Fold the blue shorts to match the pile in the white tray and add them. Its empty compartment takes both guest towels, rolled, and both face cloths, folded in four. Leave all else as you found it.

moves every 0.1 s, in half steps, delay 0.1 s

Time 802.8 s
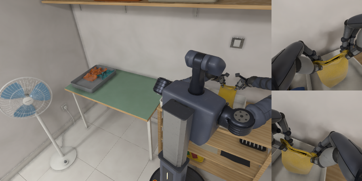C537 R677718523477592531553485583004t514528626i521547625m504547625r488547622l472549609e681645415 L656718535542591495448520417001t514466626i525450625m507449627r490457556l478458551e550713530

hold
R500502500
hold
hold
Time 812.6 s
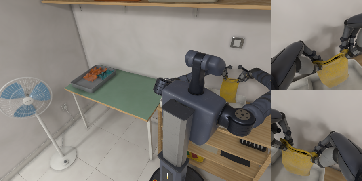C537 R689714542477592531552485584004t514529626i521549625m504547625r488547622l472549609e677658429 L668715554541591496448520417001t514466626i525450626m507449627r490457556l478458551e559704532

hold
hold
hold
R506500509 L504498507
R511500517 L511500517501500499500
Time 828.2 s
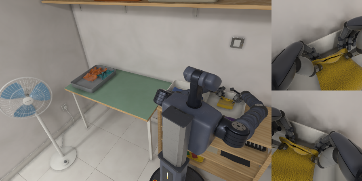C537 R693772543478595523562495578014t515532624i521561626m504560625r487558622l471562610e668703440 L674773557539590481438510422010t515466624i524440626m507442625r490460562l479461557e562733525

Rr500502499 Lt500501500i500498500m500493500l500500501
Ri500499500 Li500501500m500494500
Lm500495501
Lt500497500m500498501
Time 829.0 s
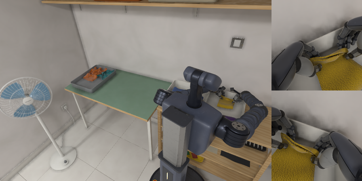C537 R693772543478595523562495578018t515530624i521563625m504564625r487564621l472566609e668702440 L674773557539590481438510422008t516461623i523439625m506438624r490460564l479461557e562733525

Lt499503501i500499500m500500501r500500497l500500498
Ll500500498
Lr500499498l500499499
Lt500502501r500499499
R500498500t500498500i500501500m500501500r500501500l500501500 Li500500501r500499500l500500501
R500492500 L500494500t500502501m500499500r500500502
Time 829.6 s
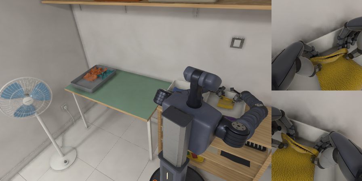C537 R693772543478595523562495578018t515530624i521563625m504564625r487564621l472566609e668702440 L674772557539590481438510422010t515463624i524438625m506438625r490459560l479460554e562733525

R500486500501500499500t500499500 L500486500501502499500t500505500i500499500m500498500r499500503l500501502
R500478500503500497500 L500476500503500497500t500507500i500498500m500497500r499500503l500501504
R500470503504500496500 L497472500504500496500i500497500r500500503
R500466503506498497500 L497468500507498496500
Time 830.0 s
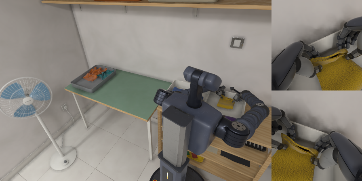C537 R693770543479595524562494578021t515529624i521564625m504565625r487565621l472567609e669700439 L674770557539590481438511422015t515468624i524437625m506437625r490459563l479461557e562733525

R499468501506496497500e513474490 L497468500507496496500r500500502
R499466504508496497500 L497466500507496496500e490498510
R497468503508496497500 L494468500508496497500e490496510
R497470500507496496500 L496468499507496499500
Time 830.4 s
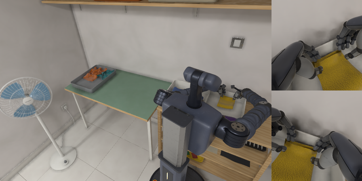C537 R693762544481594529560488579021t515529624i521564625m504565625r487565621l472567609e672694436 L673762558543589488441518421020t515471624i524435625m506435625r490459566l478461559e559733527

R496470499506496497500 L494472497504496499500
R496470499506496500500 L493470496504496499500
R493472496504496501500 L492472491503496500500
R490472493503496500500 L489472489503496500500
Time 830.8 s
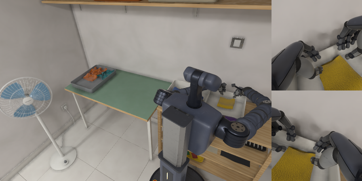C537 R692755544482593532557483580021t515529624i521564625m504565625r487565621l472567609e675690433 L672755557544589493443522420020t515471624i524435625m506435625r490459566l478461559e558733528

R489472489503496500500 L487474487504496499500
R487474487504496499500 L486474486504496499500
R486474486504496499500 L485474482504496501500
R483476483503496500500 L483476480504496501500
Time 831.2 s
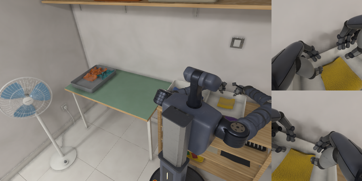C537 R690750542481592534555481581021t515529624i521564625m504565625r487565621l472567609e677687430 L670750555545589496446524419020t515471624i524435625m506435625r490459566l478461559e556733528

R482476482504496501500 L482478479504498499500
R486482483503496500500 L485480482501498499500
R489486489e506484486 L487486487503498500500
R493492493e503490494 L493494493
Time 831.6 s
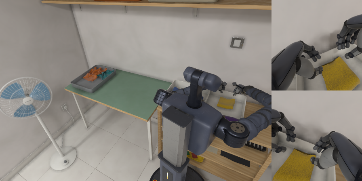C537 R687745539481591536553479582021t515529624i521564625m504565625r487565621l472567609e679683425 L666745551545589500448526419021t515471624i524435625m506435625r490459566l478461559e554734529

R497498497e501498496
R500500500501500501500e500498503
Re500498500
hold
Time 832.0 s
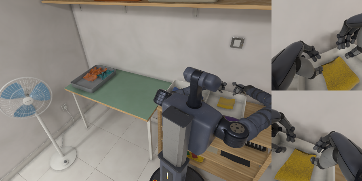C537 R686744538480591536553479582021t515529624i521564625m504565625r487565621l472567609e680682424 L665744550545589501448527419021t515471624i524435625m506435625r490459566l478461559e553735529

hold
hold
R499508501499500499500t500505500i500496500m500495500r500495500l500495500 L492494497
R497518506496502496500 L482488496
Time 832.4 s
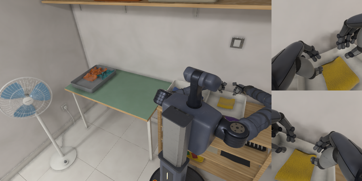C537 R686745538481591536553479582019t515530624i521564625m504564625r487564621l472566609e680682424 L665744550545589501448527419021t515471624i524435625m506435625r490459566l478461559e553735529

R496526507494502494500i500496500 L470482496501498501500e479496513
R494530508494502494500t501507498i500497499m500498499 L463480494503498503500
R494534508493504493500t500501500i500499500m500499500 L460480494504500501500
R496532510493504493500 L460480491504500501500
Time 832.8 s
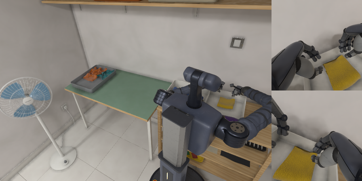C537 R685751540484593533553480582008t515536624i521559625m504559625r487560621l472562609e678684427 L658741549544590503449528419021t515471624i524435625m506435625r490459566l478461559e549734531

R496528510494504494500 L460480491503498503500
R496528507494502494500t500499500 L460482491503498503500
R496526507494502491500 L462486490503500503500
R497524506494504491500 L460488491503500503500
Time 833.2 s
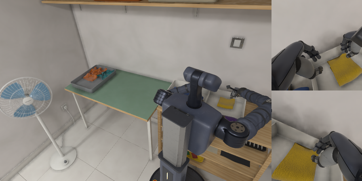C537 R685757541490595528554481582010t515535624i521560625m504559625r487560621l472562609e676688431 L649737547543590506449529419021t515471624i524435625m506435625r490459566l478461559e543734533

R497522506493504493500e486504523 L460488491503498503500
R499520504494504494500 L459490490504498501500
R497518503496502496500 L460492489e465496507
R499518501 L460494489503502500500
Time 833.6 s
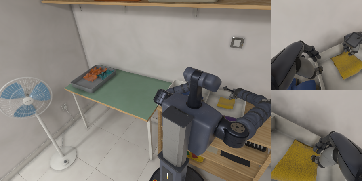C537 R684762542495597524555482581010t515534624i521560625m504559625r487560621l472562609e673689435 L641734545542590508450531419021t515471624i524435625m506435625r490459566l478461559e537735534

R499516501 L459494490504504501500
R499516501 L459494490504504501500
R501514501 L459494487504502501500
R501514501 L459496487504502501500
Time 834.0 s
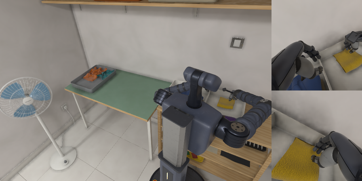C537 R684766543495597524555483582010t515534624i521560625m504559625r487560621l472562609e672692437 L631733543542590511448534422021t515471624i524435625m506435625r490459566l478461559e526734535

R500514500 L459496487
R497514500 L459496487501504501500
R499512501 L459498487504504501500
R500510500 L458496489
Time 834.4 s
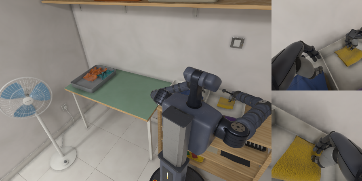C537 R684769543495597524555483582010t515534624i521560625m504559625r487560621l472562609e671694437 L623732540542590511446535423021t515471624i524435625m506435625r490459566l478461559e520733535

R500508500 L456498487504502501500
R500506500 L459498487504502501500e455482503
R499504501 L469498489503502500500
L479500493501502501500
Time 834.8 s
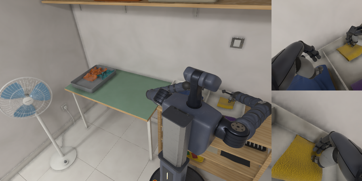C537 R684770543496597524555483581010t515534624i521560625m504559625r487560621l472562609e671695438 L614732538541590514445537425021t515471624i524435625m506435625r490459566l478461559e510731535

L489500497
L496500499
hold
hold
R501504499
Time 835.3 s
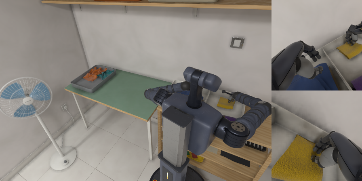C537 R684770543496597524555483582010t515534624i521560625m504559625r487560621l472562609e671696438 L612732537541590514444537426021t515471624i524435625m506435625r490459566l478461559e507729535

R501508499
R500510500
R500510500
R500510500
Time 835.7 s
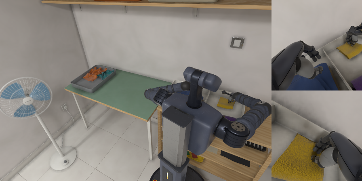C537 R684773543495597524555483582010t515534624i521560625m504559625r487560621l472562609e670697438 L612732537541590514444537426021t515471624i524435625m506435625r490459566l478461559e507729536

R500510500
hold
hold
Rm500501500
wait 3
R499502496
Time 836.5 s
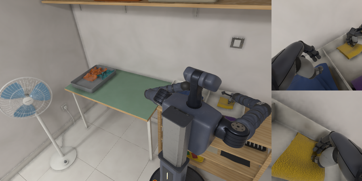C537 R684774543496597524555483582010t515534624i521560625m504560625r487560621l472562609e670698438 L612732537541590514444537426021t515471624i524435625m506435625r490459566l478461559e507729536

R496502493t499499500
R494502491t499499501
R494500491t499498501
R494500491
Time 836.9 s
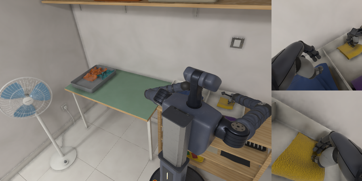C537 R683774541496597524555482581010t515535624i521560625m504560625r487560621l472562609e671698437 L612732537541590514444537426021t515471624i524435625m506435625r490459566l478461559e507729536

R496502493
R494502491
R494502491e504494496
R494502491t500498500
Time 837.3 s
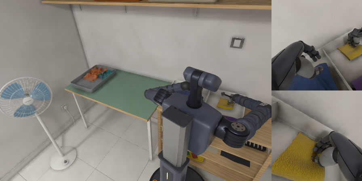C537 R682774540496597524555482581010t515535625i521560625m504560625r487560621l472562609e672698435 L612732537541590514444537426021t515471624i524435625m506435625r490459566l478461559e507729535

R496502493
R499500496t500497500m500499500
R499500499
hold
